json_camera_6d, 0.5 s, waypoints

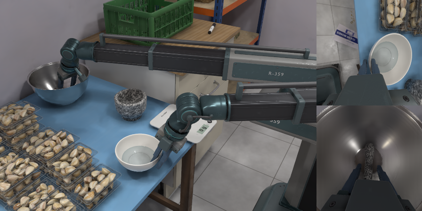R -396 -70 1341, -30 58 75, 69 -41 59, 48. L -5 179 970, -36 72 60, -79 -58 22, 12. Camera 746, -1 -83 -56
{"right": {"position": [-0.396, -0.070, 1.341], "rotation": [-0.656, -0.700, 0.281, 0.693, -0.411, 0.593], "gripper": 0.048}, "left": {"position": [-0.005, 0.179, 0.970], "rotation": [-0.506, 0.389, -0.770, -0.785, -0.577, 0.225], "gripper": 0.012}}

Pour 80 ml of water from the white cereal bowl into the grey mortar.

{"right": {"position": [-0.397, -0.120, 1.307], "rotation": [-0.651, -0.711, 0.267, 0.692, -0.411, 0.593], "gripper": 0.048}, "left": {"position": [-0.006, 0.128, 0.936], "rotation": [-0.503, 0.384, -0.774, -0.775, -0.598, 0.206], "gripper": 0.000}}
